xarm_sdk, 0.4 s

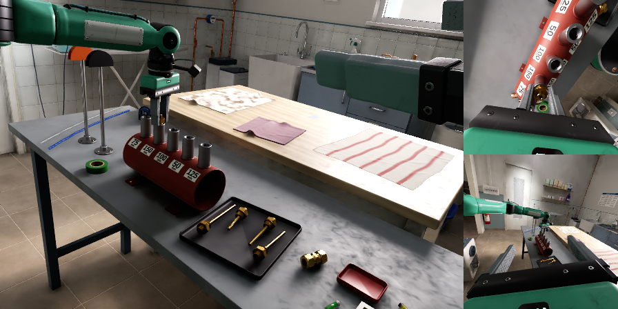R 480 -52 1282, 15 99 -7, 94 -12 33, 110. L 648 637 988, 0 0 -100, -87 -49 0, 30. Camera 247 -172 1291, 58 71 -40, 80 -60 11
right.set_servo_cartesian([479.9, -51.7, 1282.2, 102.3, -70.2, 159.9])
right.set_gripper_position(850)
left.set_servo_cartesian([648.2, 636.6, 988.1, 179.8, -0.2, -60.5])
left.set_gripper_position(228)

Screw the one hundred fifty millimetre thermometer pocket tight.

right.set_servo_cartesian([479.9, -51.5, 1282.3, 102.1, -70.2, 160.0])
left.set_servo_cartesian([646.0, 639.2, 988.5, 179.7, -0.4, -107.6])
left.set_gripper_position(305)
